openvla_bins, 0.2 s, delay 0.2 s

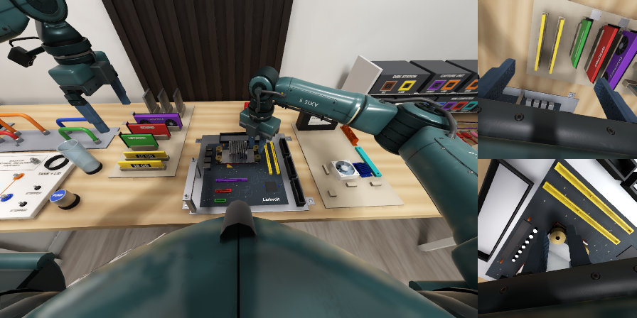R 58 -42 533, 0 64 76, 79 47 -39, 26. L -318 -119 407, 0 64 76, -3 -76 64, 110. Base. Head 0 50. Camera 427, 0 -64 -77

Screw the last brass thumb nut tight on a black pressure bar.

128 128 128 130 75 64 59 128 128 128 128 128 128 255 128 128 128 128 128
